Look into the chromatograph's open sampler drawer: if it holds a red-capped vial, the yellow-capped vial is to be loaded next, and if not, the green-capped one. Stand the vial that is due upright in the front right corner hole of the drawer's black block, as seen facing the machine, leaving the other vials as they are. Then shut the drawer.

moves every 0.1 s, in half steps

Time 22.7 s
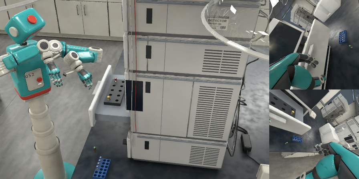C535 R409690539500600500559500419063t510492581i514569582m503570583r492570580l481569568e352664528 L439716562522597496430519569023t510486582i515453582m504453583r494473543l486475539e441702621

L515508495499498489500
L514502498499500487500
L517500499499500487500
L529500496496498486500
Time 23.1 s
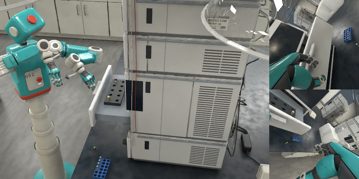C535 R409690539500600500559500419063t510492581i514569582m503570583r492570580l481569568e352664528 L443717561531595495432525569023t510486582i515453582m504454582r494473543l486475539e441702622

L543502493494496487500
L558502491494494487500m500497501
L566502490494492487500m500496501
L567502489494492487500m500495501
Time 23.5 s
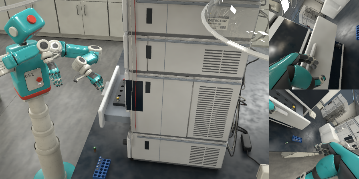C535 R409690539500600500559500419063t510492581i514569582m503570583r492570580l481569568e352664528 L456717559539592493432534564022t510486582i515453582m505455582r494473543l486475539e441702625

L566502490493492485500
L566502490493492485500m499494501
L566500490493492485500m499494501
L566500490493494485500m499494501
